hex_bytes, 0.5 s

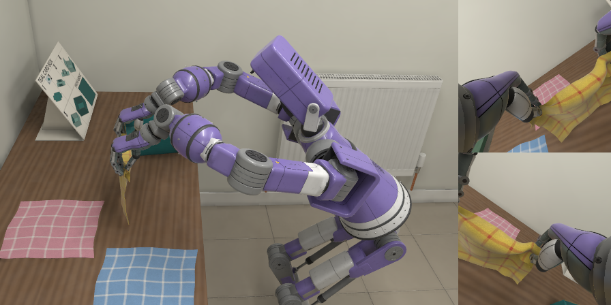R -288 845 1372, -20 98 -2, -97 -20 -9, 0, tips 18 49 119, 21 63 125, 4 58 125, -12 56 122. L -268 822 1179, -20 98 -2, 97 20 9, 0, tips 16 -34 124, 21 -48 125, 5 -46 125, -13 -47 122. Base. Camera 1051, 3 54 84, 100 -6 0

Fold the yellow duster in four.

803AD69B27018037FAFFF8008008008008008008008008008008008008044FA93D9027FE7F8FFF800800800800800800800800800800800800800800800
